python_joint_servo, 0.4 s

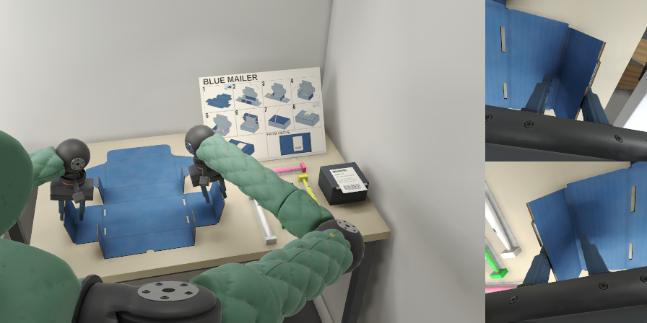R joints 58 36 -65 87 55 -98 30, 868 -249 896, 4 -18 -98, -23 95 -18, 41. L joints 57 34 -68 98 60 -105 71, 767 154 896, -5 18 -98, -23 95 18, 40. Torso joints 773. Base. Camera -293 -334 1880, 81 0 -59, 2 -100 2
right.servo_j([1.020, 0.632, -1.133, 1.515, 0.963, -1.717, 0.517])
right.gripper.move(0.041)
left.servo_j([0.997, 0.600, -1.193, 1.712, 1.046, -1.828, 1.231])
left.gripper.move(0.040)
torso.move(0.773)
base.move(0.000, 0.000, 0.000)

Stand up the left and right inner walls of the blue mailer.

right.servo_j([1.045, 0.590, -1.242, 1.517, 0.802, -1.786, 0.582])
left.servo_j([1.124, 0.536, -1.413, 1.627, 1.072, -1.898, 1.301])
